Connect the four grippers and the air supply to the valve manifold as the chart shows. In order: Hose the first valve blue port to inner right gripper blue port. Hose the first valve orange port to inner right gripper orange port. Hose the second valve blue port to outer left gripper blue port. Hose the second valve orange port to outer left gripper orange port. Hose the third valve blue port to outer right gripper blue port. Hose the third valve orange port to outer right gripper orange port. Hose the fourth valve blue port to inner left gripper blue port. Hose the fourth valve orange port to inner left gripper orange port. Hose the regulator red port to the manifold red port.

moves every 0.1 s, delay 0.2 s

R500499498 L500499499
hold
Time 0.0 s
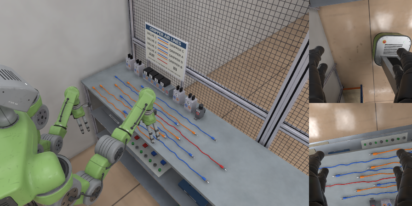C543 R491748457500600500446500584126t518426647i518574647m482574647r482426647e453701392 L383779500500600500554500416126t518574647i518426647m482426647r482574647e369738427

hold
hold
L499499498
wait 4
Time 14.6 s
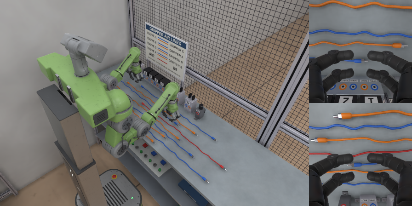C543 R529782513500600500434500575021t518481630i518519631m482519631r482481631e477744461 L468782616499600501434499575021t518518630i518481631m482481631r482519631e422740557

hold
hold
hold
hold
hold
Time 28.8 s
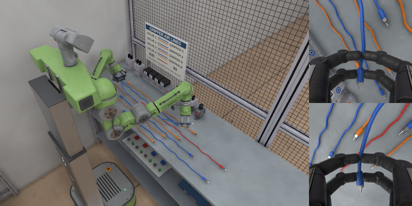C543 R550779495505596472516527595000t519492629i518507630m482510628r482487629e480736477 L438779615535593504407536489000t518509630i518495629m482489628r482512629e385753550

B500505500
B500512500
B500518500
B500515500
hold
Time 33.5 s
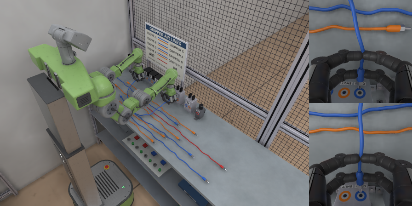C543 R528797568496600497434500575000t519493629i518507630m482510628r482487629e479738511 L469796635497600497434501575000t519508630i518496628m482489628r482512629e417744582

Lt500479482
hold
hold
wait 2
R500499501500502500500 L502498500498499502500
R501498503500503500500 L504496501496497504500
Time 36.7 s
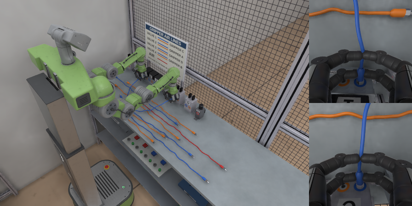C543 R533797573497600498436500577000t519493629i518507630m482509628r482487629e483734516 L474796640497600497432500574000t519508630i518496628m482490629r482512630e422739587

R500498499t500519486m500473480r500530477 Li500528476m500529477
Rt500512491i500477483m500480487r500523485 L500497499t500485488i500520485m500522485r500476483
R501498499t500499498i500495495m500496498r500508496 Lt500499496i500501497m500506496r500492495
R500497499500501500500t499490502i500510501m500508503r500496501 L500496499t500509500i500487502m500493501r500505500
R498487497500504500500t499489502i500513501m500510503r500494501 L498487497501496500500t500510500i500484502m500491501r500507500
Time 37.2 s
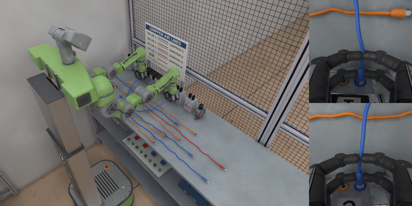C543 R533797573497600498436500577000t519492629i518507630m482510628r482487629e483735515 L474796640497600497432500574000t519509631i518496628m482489629r482512630e421739586

R497477493500508500500t499490502i500514501m500510503r500494501 L495477495500492500500t499510501i500485503m500491502r500507500
R497475483500513500500t500496500i500506500m500505501 L488474494500487500500t499507500i500493501m500495501r500504500
R497479474500517500500t501500500i500501500m500501500r500499500 L482479492500484500500t500501500i500499500m500499500r500501500
R498485467500518500500t500502500 L479486491500482500500t500498500i500501500m500501500r500499500
R501490464500519500500t500501500m500499500e496504478 L478492492500481500500e493500498
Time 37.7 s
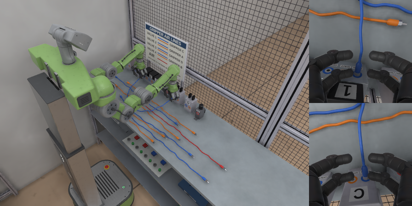C543 R532788569498600499448500586025t518480631i518520631m482520631r482480631e482734513 L472787638498600498423500563026t518522631i518480631m482480631r482520631e420737585

R502495462499520501500 L477497493500481500500
R503498462499520501500 L477499493500481500500
R502502462499520500500 L477502493500481501500
R502502462499520500500 L477502493500481501500
R501504462499519500500 L477503492500481500500
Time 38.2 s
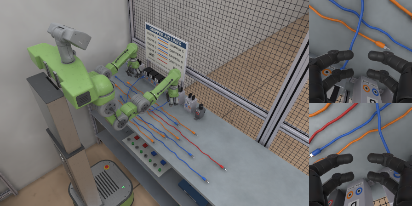C543 R533784550498600500482499598022t518481631i518519631m482519631r482480631e478738500 L460784635500600498406500533022t518519631i518481630m482481631r482519631e411740580

R502505462499519500500 L477504493500481500500
R502505462499520500500 L477505493500481500500
R502505463500520500500 L478505493500482500500
R502506463500519500500 L478505493500482501500
R502507463499519500500 L478505493500481501500
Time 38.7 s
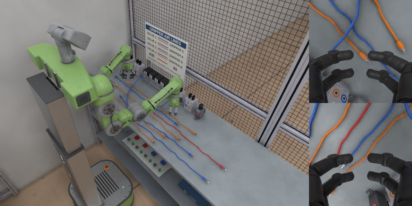C543 R534787530499600501518499598022t518481631i518519631m482519631r482480631e474745488 L448787632501600499400501498022t518519631i518481630m482481631r482519631e402743574

R502506463499519500500 L478506493500481500500
R502506462499519500500 L477506493500481500500
R502505463499519500500 L477506493500481501500
R502505464499519500500 L478505493500482501500e488506490
R502506465499518499500 L479505494500483500500
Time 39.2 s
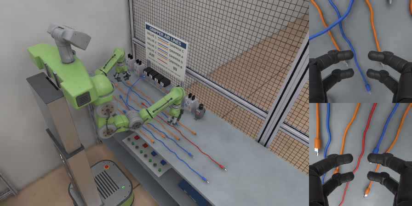C543 R535790510499600501552499586022t518481631i518519631m482519631r482480631e470750478 L436790628501600500407501463022t518519631i518481630m482481631r482519631e394745568

R501505468499517500500 L481505494500484500500
R501504475499514500500 L484504495500487501500
R501503482499510500500 L489503496500491501500
R500501490 L494501498500495500500
Re496491498
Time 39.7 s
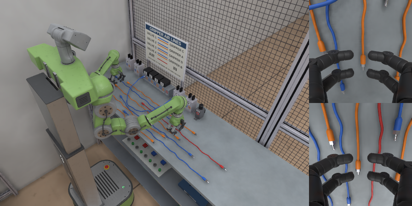C543 R536793494500600501575500566022t518481631i518519631m482519631r482480631e467755472 L427793626500600500421500439022t518519631i518481630m482481631r482519631e387747562

Re496491499
hold
hold
hold
hold
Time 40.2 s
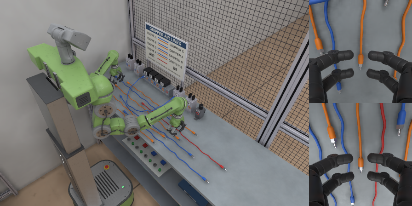C543 R536793493500600500576500564022t518481631i518519631m482519631r482480631e466753471 L426793625500600500423500436022t518519631i518481630m482481631r482519631e386748561

R500511499 L498512499
R500523499500501499500 L498524499500499501500
R499528499e495514499 L498529499
R499526500e496512499 L499526500e500508499
R499521500501500500500 L499521499
R499513499 L499513499
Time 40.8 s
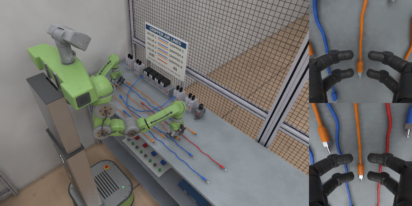C543 R536803492500600500577500564022t518481631i518519631m482519631r482480631e465758470 L426803625499600500423499436022t518519631i518481630m482481631r482519631e386752561

R499506499 L499506499
Rr500501500
hold
Rr500501501
Rt500502500i500497500m500497500r500502501 Lt500499501i500502501m500502501r500498501
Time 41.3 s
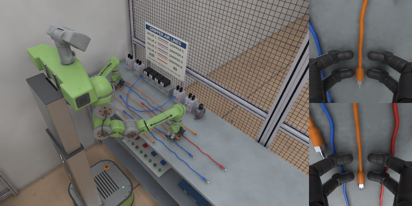C543 R536807493501600500577499564022t518481630i518519631m482519631r482481630e464761470 L425807625500600500423500436021t518518630i518481630m482481630r482519630e386753560

Rt500505500i500495500m500495500r500504501 Lt500496501i500504501m500504501r500495501
Ri500495500m500495500 Lm500505500
Rt500504500i500495500m500495500r500504500 Lt500496500i500505500m500505500r500495500
Rt500503500i500495500m500495500r500505500 L500503499t500497500i500505500m500505500r500495500
Rt500503500i500495500m500495500 Lt500497500i500505500m500499500r500499500
Rt500504500i500495500m500498500r500504501 Lt500497500i500505500m500499500
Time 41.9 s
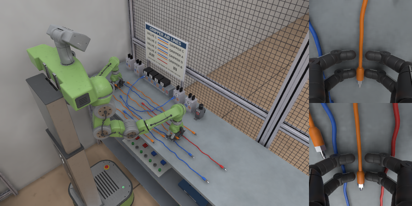C543 R536807492500600500577500564013t518485631i518514631m482514631r482483630e464761470 L425807625500600500423500436013t518514630i518485630m482486630r482514631e386753560

Rt500504500i500495500m500500499r500499501 Lt500497500i500505500r500501500
Rt500505499i500495500r500499500 Lt500497500
Ri500495500 Lt500497500i500504500
Rt500500499i500494499 Lt500496500i500505500
Rt500501499i500499499 Lt500497498i500506497m500506497r500493497
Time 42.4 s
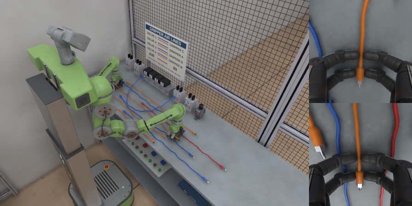C543 R536807493500600500577500564003t518488631i518508631m482512631r482484630e464761470 L425807625500600500423500436004t518510630i518491630m482486630r482514630e386753560

Rt500509494i500487491m500487493r500513494 Lt500489492i500518487m500519488r500481488
Rt500518488i500477481m500476483r500524484 Lt500481485i500528476m500528478r500471478
R499501499500499500500t500523483i500470472m500471476r500531477 L499500499t500480484i500530474m500530476r500471476
R499491500500497500500 L500489499500503500500i500529475m500529478r500472477e500502500
R499478500500494500500i500470473m500473478r500530479 L500476499501506499500t501481486i500528476r500472478e500499500
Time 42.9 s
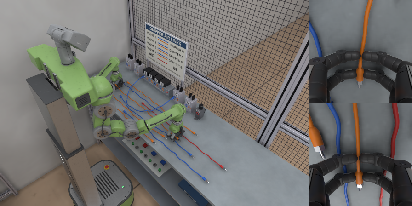C543 R536807493500600500577500564000t518489630i518505630m482509629r482485629e464761470 L426807625500600500423500436000t518509629i518493629m482488628r482511629e386753560

R500465501501491499500t500522483m500472478 L500463499502510498500m500528479
R501459503501488499500 L500459498502513498500i500528477
R504463506500485500500t500522482i500469472m500472477r500530478 L501463499503516499500
R508469510500483500500 L504471501504517499500
R510477512500482500500 L506478502504518498500
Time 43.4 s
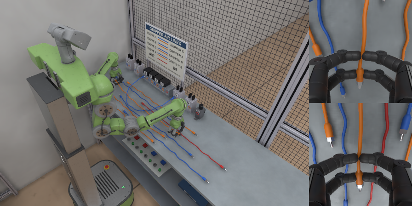C543 R537794494501600501568499573000t519490631i518506630m482509629r482486628e465753471 L426794625502600502415503447000t519509629i518494628m482488628r482511628e386750560

R511482513500482500500 L506482502504518498500
R511485512500483500500 L505485502503517498500
R509486511500485500500 L504487501503515498500
R507489508500488500500 L502489501503512497500
R505492506500491500500 L501492500502509498500
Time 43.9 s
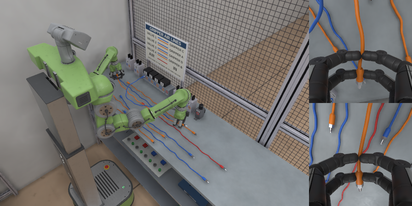C543 R542782500500600501541499591000t519490631i518506630m482509629r482486628e473743475 L429782626507599508403509477000t519509629i518494629m482488628r482511628e386747560

R502495503 L500496500501505499500
hold
hold
hold
R499500509502496499500 L509500501499504503500
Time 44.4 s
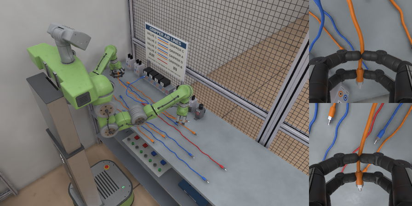C543 R545779503500600500528500596000t519491630i518506630m482509629r482486628e476739477 L430779627511599510401512491000t519509629i518494629m482488628r482511628e386748560

R499500521504492499500 L520501504498507505500
R500501532506488500500 L530501507498510507500
R500502538507486500500 L536502508498512509500
R498502541508485500500 L538502506498513510500
R496502541509484500500t499521483 L537502503498514510500
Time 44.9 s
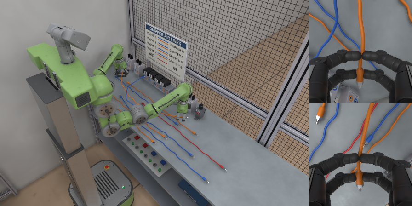C543 R545779513500600507516493599000t519491630i518506630m482509629r482486628e477740479 L440780629503600507400503502000t519509629i518494629m482488628r482511628e393745565

R492502539509484500500 L534501499499515510500t499481486
R488502536509484501500 L530502495500515510500
R485503533509484502500 L526504493501515510500i500528476
R483504531509484502500 L523505491502515510500
R483505530509484503500 L521506490502515510500
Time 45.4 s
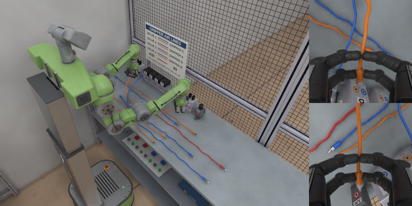C543 R542781535495598520487479597000t518491630i518505630m482509629r482486628e480742486 L458781629484599505406483528000t518509629i518494629m482488628r482511628e411737574

R482506530509483503500 L520507490502515510500e524496496
R484508529507484503500e505498512 L519509493503515509500e521500495
R486511529506484504500e508493514 L517512496503516507500t501480485e518504495
R492514526505484503500 L513515501503516505500
R496517522503485501500 L509517506502515503500m500529479
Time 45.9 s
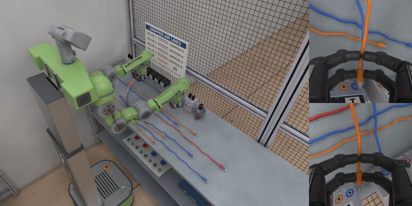C543 R533785552481594530460465585000t518491630i518505630m482509629r482486628e481743491 L469786626469594516422465552000t518509629i518494629m482488628r482511628e424735573

R499517517502487500500 L505518509501513501500i500528476
R500516513501490500500 L502517510501511500500
R500512509501493500500 L500513508501508500500
R500507505500495499500 L499508505500505499500
R500503501
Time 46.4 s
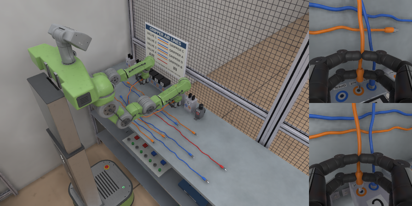C543 R532794562471592528442460571000t518491630i518505630m482509629r482486628e487740499 L474795630469592525438460568000t519508629i518494629m482488628r482511628e428741572

L498500500501501499500
hold
L499499499500500500500
R499499500
hold
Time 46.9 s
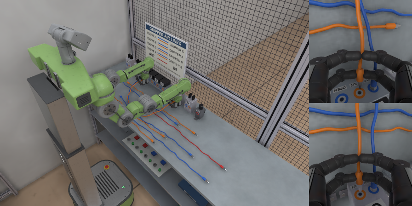C543 R533796563471592527440461570000t518491630i518505630m482509629r482486628e488739500 L474796631471592527440461570000t519508629i518494629m482488628r482511628e427743572

hold
hold
R500499501500502500500 L501499501
R502499503500503500500 L504499504501500499500
R504499504 L505499505
R504499504 L504500504
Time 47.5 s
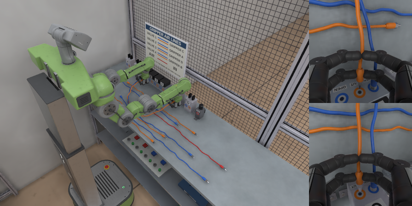C543 R533796564471592527441461570000t518491630i518505630m482509629r482486628e489739500 L474796631471592526440461570000t519508629i518494629m482488628r482511628e427742572

R504499504 L504499504
R504499504 L504499504
Lr500471478
R502499502
hold
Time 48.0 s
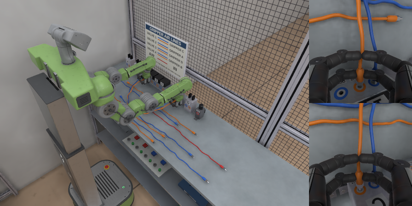C543 R535796566471592527442461571000t518491630i518505630m482509629r482486628e491737503 L477796634471592527440461570000t519508629i518494629m482488628r482511628e430739574

hold
hold
hold
R503498503 L503498503
R506498506 L507498507
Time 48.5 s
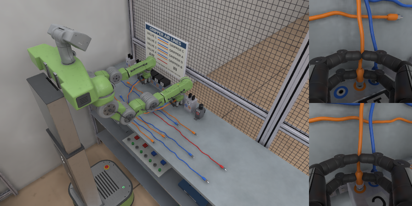C543 R536796567472592527442461571000t518491630i518505630m482509629r482486628e492736503 L477796634471592527440461570000t519508629i518494629m482488628r482511628e430739575

R509497508 L509498508500500499500
R511498509 L510498510
R510498509 L509499509
Re503502502 Le504491504
R504498503 L504498504
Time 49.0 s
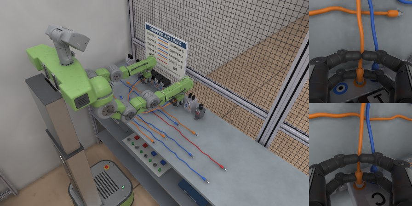C543 R537796568471592527442461572000t518491630i518505630m482508629r482486629e495733505 L479796635471592527440461570000t519508629i518494629m482488628r482511629e433735577

R500499500m500472477 L500499500e495506497
R498499499 L498499499e496507497
R497499498500500500500 L498500498e498504499
R498499498 L498499499e501500501
L498499499e502499502
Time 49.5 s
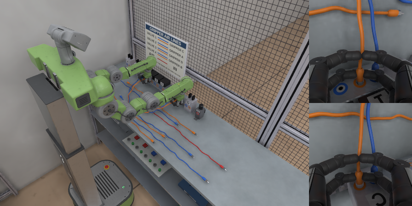C543 R537796568472592528442461571000t518491630i518505630m482508629r482486629e493737504 L479796635472592528440461570000t519508629i518494629m482488628r482511629e431738576

hold
hold
hold
hold
R499499499t501519485i500473476m500474480r500528481 L499500500t499483488i500525480m500526482r500474481
R500499500t500508493i500487489m500487491r500517491 L500500501t499493494i500512491m500515492r500486491
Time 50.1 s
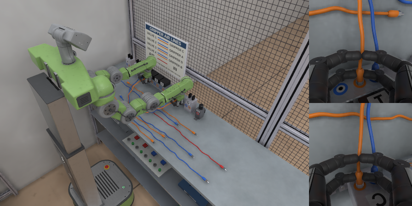C543 R537796568472592528442461571000t518491630i518505630m482509629r482486629e492737504 L479796635472592527440461570000t519508629i518494629m482488628r482511629e431739575

Rt500495499i500506499m500504500r500501500 Lt500505500i500494500m500499501r500502500
R500498499t500491500i500513500m500510501r500495501 L500498500500499500500t500510501i500487502m500493503r500508502
R500489495500504500500t500490501i500515501m500510502r500494502 L501489496500496500500t500511502i500485502m500492503r500508502
R501480488500508500500t500494501i500510501m500508501r500494501 L500480490499492500500t500507501i500490501m500492502r500507501
R503477477499512499500i500503501m500503501r500498501 L496477486499488499500t500502500i500497500m500497500r500502500
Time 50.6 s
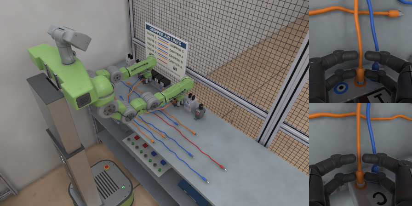C543 R538795567472592528443461572013t518484630i518513630m482515630r482484630e493737504 L479796635472592527439461569014t518516630i518486630m482485630r482516630e431738575

R506480468498515498500t500501500 L493479483498485498500t500499500m500500499
R508485462496516498500t500501500i500499500m500499500r500501500 L490484483498483497500i500501500
R510489460496517498500 L488489484497482496500i500501500m500501500r500499500
R512493461495518498500 L489493487497482496500
R513495462495518498500 L490494489497482496500
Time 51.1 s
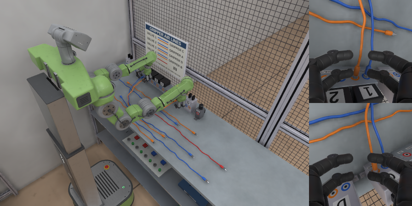C543 R541785553483594531461465585022t518481631i518519631m482520631r482481631e488741494 L477786627470594518422465552023t518519631i518480630m482480630r482520631e431732574

R515496462495517499500 L491495489498481496500
R516496462494517499500 L491497489498481496500
R516497463494517499500 L492497489499482495500e491499500
R516498464495518499500 L492497490499483495500e491504499
R517498465495518499500 L492497491499482495500e491504499
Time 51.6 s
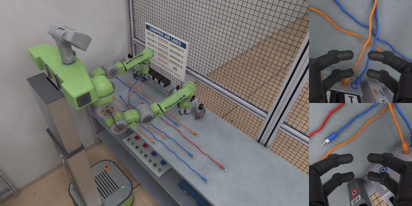C543 R550783532495596526491473596022t518481631i518519631m482519631r482481631e485745485 L473784621474596505406474524022t518519631i518481630m482481631r482519630e426728574

R518498466494517500500 L493498491499482495500
R518499466494517500500 L494498491500482496500
R518499465495518500500 L494499491500482496500e490504496
R518498465495518501500 L494499491501482495500e489507495
R518498466495517501500 L493499491501483495500e488506494
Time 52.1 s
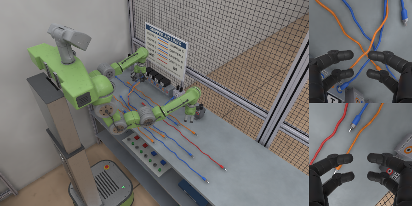C543 R560783513502598518523482596022t518481631i518519631m482519631r482481631e488744479 L470783616483599498402483492022t518519631i518481630m482481631r482519630e419729572

R518497466495517501500 L494498492501483496500
R517499466495518501500 L494499491501482496500
R518498466495518501500 L494499491502482496500
R517498466495517502500 L494499491502483496500
R516498468496516502500 L494499492502484496500
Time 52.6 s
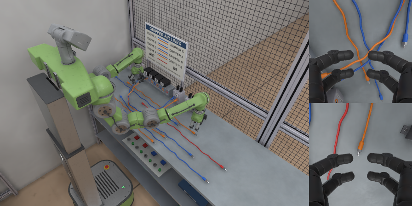C543 R570782494504600508553491584022t518481631i518519631m482519631r482481631e494741474 L467782612493600496409492459022t518519631i518481630m482481631r482519630e412732568

R515498472496515502500 L494499492502485497500
R512498477497512501500e510493497 L495499494502488498500e493506494
R508498483498509500500e509490495 L497499496502491498500e496506496
R503499491e505493498 L497500498e499503499
R501497497499501500500e502497500 Le501500501
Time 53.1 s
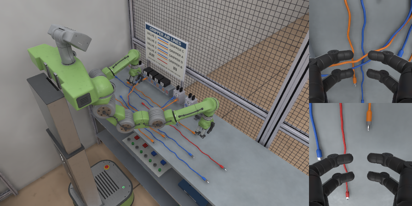C543 R578782479501600501574499567022t518481631i518519631m482519631r482481631e502736470 L466782608500600500423499436022t518519631i518481630m482481631r482519630e405734562

hold
hold
hold
R498499500
R497498501
L498500500
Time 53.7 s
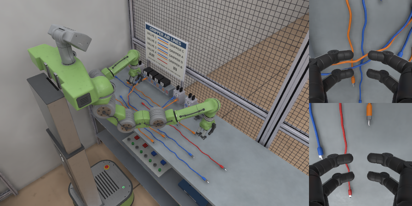C543 R579782477500600500576500566022t518481631i518519631m482519631r482481631e504734469 L465782607500600500424500435022t518519631i518481630m482481631r482519630e405735562

hold
hold
hold
B500503500
R498499500 B500512500
B500524500
